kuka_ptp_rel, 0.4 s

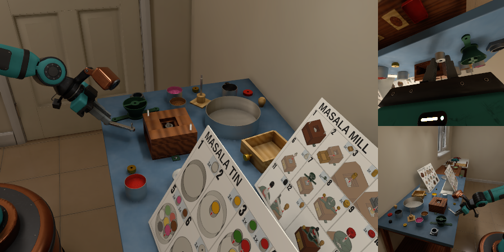R joints 0 -21 139 -26 26 38, 536 -41 64, 61 -19 -77, 30 95 0, 22. Camera 364 -1056 747, 34 74 -58, 91 -41 1

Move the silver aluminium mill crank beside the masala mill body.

PTP_REL {A1 2.22, A2 -0.52, A3 0.14, A4 20.12, A5 -1.65, A6 -28.94}
GRIP(0.0)
